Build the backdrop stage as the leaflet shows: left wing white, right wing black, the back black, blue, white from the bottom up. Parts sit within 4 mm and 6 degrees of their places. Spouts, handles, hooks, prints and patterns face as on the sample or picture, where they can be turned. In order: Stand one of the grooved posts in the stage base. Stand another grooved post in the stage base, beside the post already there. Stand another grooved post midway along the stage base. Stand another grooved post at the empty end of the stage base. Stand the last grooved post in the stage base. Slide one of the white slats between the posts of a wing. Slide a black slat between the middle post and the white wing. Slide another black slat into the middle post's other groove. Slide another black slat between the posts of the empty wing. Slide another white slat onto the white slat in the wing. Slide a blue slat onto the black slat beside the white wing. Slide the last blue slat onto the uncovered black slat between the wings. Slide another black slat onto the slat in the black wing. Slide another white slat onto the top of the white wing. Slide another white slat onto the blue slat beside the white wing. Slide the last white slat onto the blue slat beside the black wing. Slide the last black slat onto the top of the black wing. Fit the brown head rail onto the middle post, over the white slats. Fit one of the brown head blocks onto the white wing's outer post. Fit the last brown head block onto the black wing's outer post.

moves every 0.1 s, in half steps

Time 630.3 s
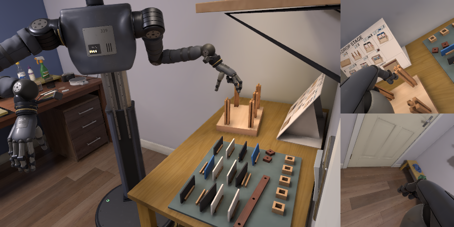C525 R384601411500600500512500401096t515488623i521606624m504606625r487607622l472604602e306543466 L567605541500600495409502541096t515512623i524397625m506396626r490460566l478461560e476566593

Lm500495499
hold
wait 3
L493502481502500499500t500491501i500504500m500505500
L488506459t500484501i500511500m500512500
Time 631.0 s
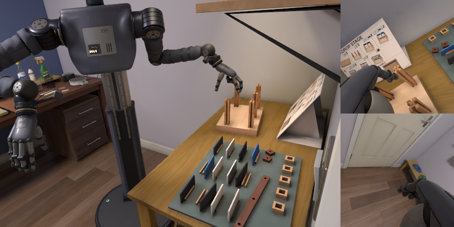C525 R384601411500600500512500401096t515488623i521606624m504606625r487607622l472604602e306543466 L566605540500600496409502541096t515510624i524399626m506395625r490460566l478461560e476567592

L480518434504502498500t500485501m500512500
L475530414505504497500t500488500m500512500
L470536403505504497500t500487500i500507499m500512500
L469538400505504497500t500486500i500511500m500512500
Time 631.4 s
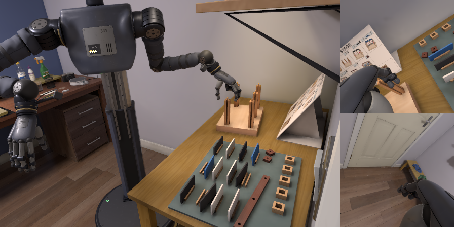C525 R384601411500600500512500401096t515488623i521606624m504606625r487607622l472604602e306543466 L561611523501600499410502543066t515492624i523410625m506411625r490460566l478461560e477576584

L468538398505504497500t500487500i500512500m500512500e515546447
L468538398506504499500t500490500i500512500m500512500e535528466
L469538400506504499500t500491500i500512500m500512500e556514478
L469540402504504498500t500492500i500512500m500512500e567510478
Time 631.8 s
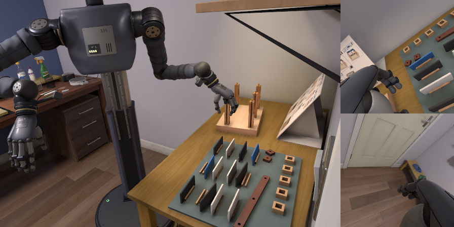C525 R384601411500600500512500401096t515488623i521606624m504606625r487607622l472604602e306543466 L554619501503600504411501546036t515477625i523426625m506426625r490460566l478461560e484583575

L469540402504504498500t500491500i500512500m500512500e574512470
L467540401505504497500t500499500i500502500m500501500e565520450
L467540401505504497500t500492498i500505499m500504499r500500498l500500499e535534428
L465538402505504497500t500498500i500502500m500501500r500501500l501500500e510542413
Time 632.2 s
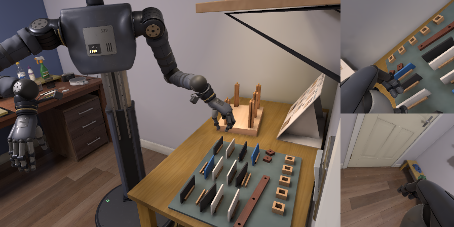C525 R384601411500600500512500401096t515488623i521606624m504606625r487607622l472604602e306543466 L547628479505600507412501548021t515471624i524434625m506434625r490460566l478461559e497588564

L464538400505504497500t500493498i500505499m500505499r500500499l501500499e501540407
L467538401505504497500t500501500i500502500m500502500r500500501l500500501
L468538404505504497500t500497499i500502499l500499500
L469538411505504497500t501492498i499504499m500504499r500500498l500499498e506516418
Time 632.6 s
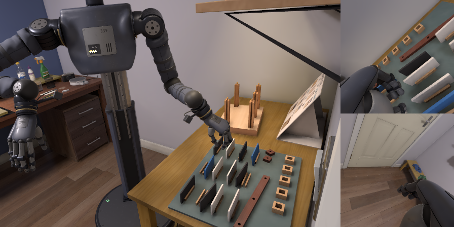C525 R384601411500600500512500401096t515488623i521606624m504606625r487607622l472604602e306543466 L540637458507599512414500550013t515467623i524439625m506438625r490460566l479461560e496596543

L476532434t500501500i500499500m501500500r500500501l501500500e513506443
L486524460500502500500t500496499i500503500m500503499r500500499l500500499e516500468
L494514483t499503502i500498501m500500501r500500501l500501501e512500488
Lt500494499i500502499m500503499r500500498l500500499
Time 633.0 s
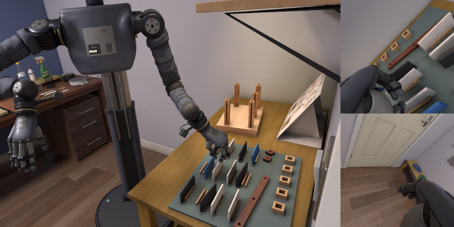C525 R384601411500600500512500401096t515488623i521606624m504606625r487607622l472604602e306543466 L537642448508599513414500552007t515463623i523441625m506440624r490460565l479461559e499596535

Lt500505502i500498501m500498501r500500501l500500501
Lt500504501m500498501l500500501
L500502500m500498501
L500514500
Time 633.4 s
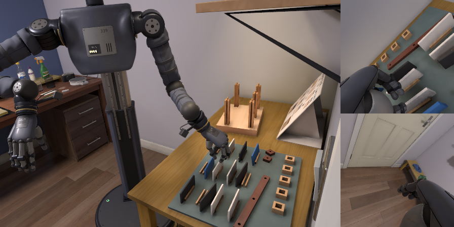C525 R384601411500600500512500401096t515488623i521606624m504606625r487607622l472604602e306543466 L537642448508599513414500552012t515466624i523439626m506439625r490460566l479461559e499596535

L499526503
L499538503
L500542500
L500536500
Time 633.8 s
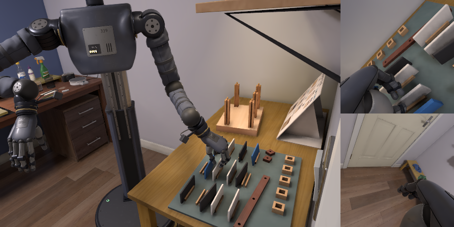C525 R384601411500600500512500401096t515488623i521606624m504606625r487607622l472604602e306543466 L537650448508599513414500552013t515467624i523439626m506439625r490460566l479461560e498597535

L500524500
L500510500498500501500
hold
L501500502
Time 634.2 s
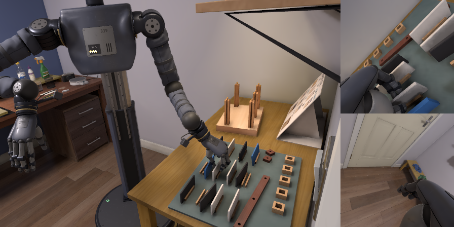C525 R384601411500600500512500401096t515488623i521606624m504606625r487607622l472604602e306543466 L536653448508599512414500552013t515467624i523439626m506439625r490460566l479461560e497597535

hold
Lt500496500i500505500m500504500
Lt500495500i500506500m500505500
Li500506500m500505500
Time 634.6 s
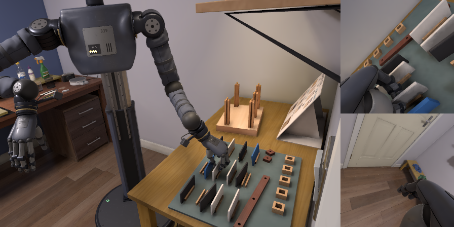C525 R384601411500600500512500401096t515488623i521606624m504606625r487607622l472604602e306543466 L537653448508599512414500552005t515463624i523443626m506443625r490460566l479461560e498597535

Lt500496500i500507500m500505500
Lt500501500m500505500
Lt500498499i500503498m500501499
Lt501493498i499503498m500501499r500500498l500500498
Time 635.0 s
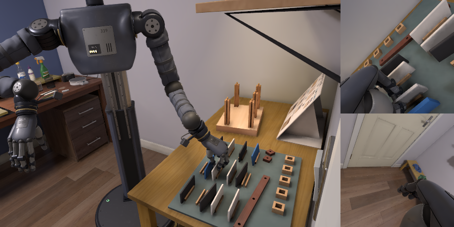C525 R384601411500600500512500401096t515488623i521606624m504606625r487607622l472604602e306543466 L537653448508599512414500552003t515465625i524447626m506446625r490460566l479461560e498597535

Lm500500499r500500497l501500497
Lt501491498i499503499m500502499
Lt500493498i499504499r500500497l501499497
L500496500r500500497
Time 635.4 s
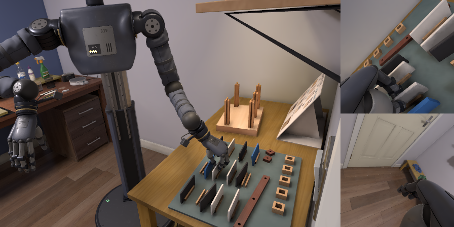C525 R384601411500600500512500401096t515488623i521606624m504606625r487607622l472604602e306543466 L537653448508599512414500552002t515462624i524445626m507445625r490460562l479460556e498597535

L500480500
L501458502i499505498r500499498l500499498
L505432511
L514414525e522490523
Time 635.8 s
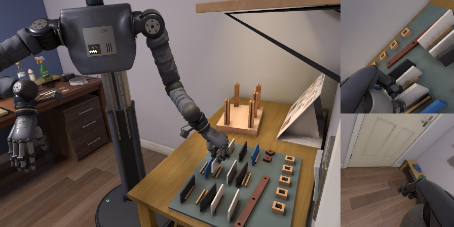C525 R384601411500600500512500401096t515488623i521606624m504606625r487607622l472604602e306543466 L537642450508599512414500552002t515463624i524446626m507445625r491459560l479459554e498596536

L524416542501498502500e526488532
L528430551501494502500e521488536
L530450554502482499500
L530460554502470499500
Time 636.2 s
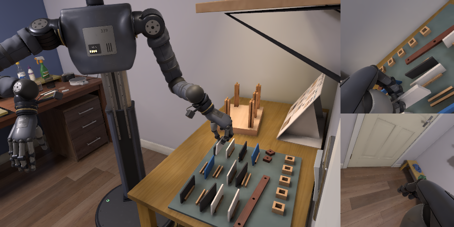C525 R384601411500600500512500401096t515488623i521606624m504606625r487607622l472604602e306543466 L544628461506599513410500544002t515463624i524447626m507445625r491459560l479459554e502594543

L536462563500464500500
L544460575500464500500t502493498i499503499m499503499r499499499
L549460585500466500500
L551462591502466499500
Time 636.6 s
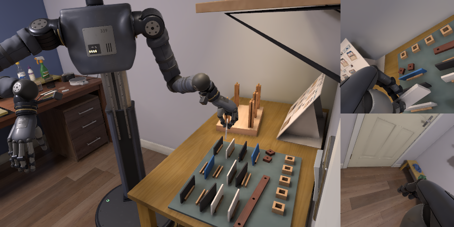C525 R384601411500600500512500401096t515488623i521606624m504606625r487607622l472604602e306543466 L553619477502599514402500519002t515463625i524446626m506445626r490458559l479459553e501593548

L552462593502466499500e505488531
L551464591500468500500e507488530
L551464591500468500500e506490526
L550466592502466499500e505490520
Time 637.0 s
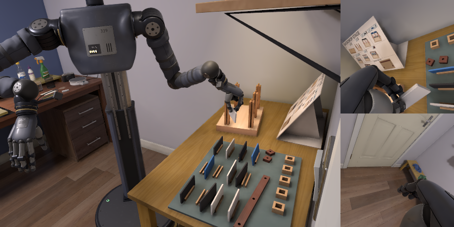C525 R384601411500600500512500401096t515488623i521606624m504606625r487607622l472604602e306543466 L564611498499599514400500493002t515463625i524446626m506445626r490458559l479459553e501591554

L550468593502464499500e508490518
L551470595500464500500
L551470595502464499500
L549472596503464501500
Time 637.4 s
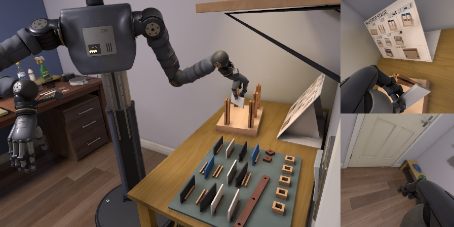C525 R384601411500600500512500401096t515488623i521606624m504606625r487607622l472604602e306543466 L575605518495599513406500467002t515463625i524446626m506445626r490458559l479459553e503589558

L549474596502466499500
L549478596502470499500e519484517
L548482599502470499500e521482521
L547484601500470500500e520482519
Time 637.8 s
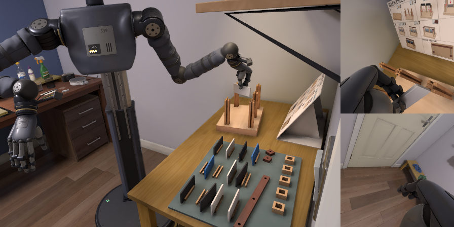C525 R384601411500600500512500401096t515488623i521606624m504606625r487607622l472604602e306543466 L585600540492599512416499445002t515463625i524446626m506445626r490458559l479459553e507586561

L547488601500472500500e521484517
L547492600502472499500e522482514
L545498600502470499500e524482513
L544504603502468499500e526480512
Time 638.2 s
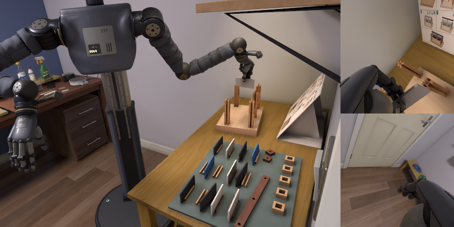C525 R384601411500600500512500401096t515488623i521606624m504606625r487607622l472604602e306543466 L595599562489599509430499428002t515463625i524446626m506445626r490458559l479459553e512582564

L544506603502468499500e529478511
L543506601502468499500e533474509
L540506594502470499500e535474508
L534504581501472497500
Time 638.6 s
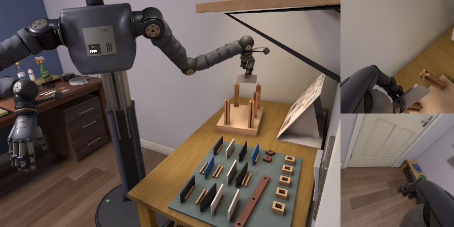C525 R384601411500600500512500401096t515488623i521606624m504606625r487607622l472604602e306543466 L604601583487599506449499414002t515463625i524446626m506445626r490458559l479459553e520577566

L525504559501480497500
L516506539502488499500
L508514523
L505520511502498499500
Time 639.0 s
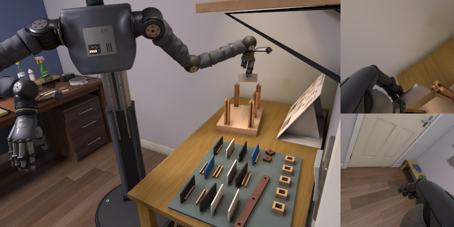C525 R384601411500600500512500401096t515488623i521606624m504606625r487607622l472604602e306543466 L607603590487599506456499410002t515463625i524446626m506445626r490458559l479459553e524574566

L502516504
hold
hold
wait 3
L499498498
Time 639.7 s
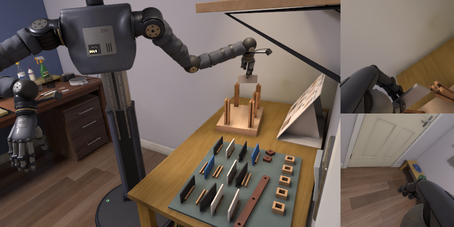C525 R384601411500600500512500401096t515488623i521606624m504606625r487607622l472604602e306543466 L608604591487599506456500410002t515463625i524446626m506445626r490458559l479459553e524574566

hold
hold
hold
L504506498510496502500
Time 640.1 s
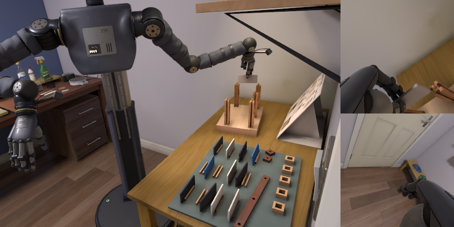C525 R384601411500600500512500401096t515488623i521606624m504606625r487607622l472604602e306543466 L608604590487599507457500410002t515463625i524446626m506445626r490458559l479459553e524574566

L505512497519494502500
L505514497514494502500
L502516499
L500516500
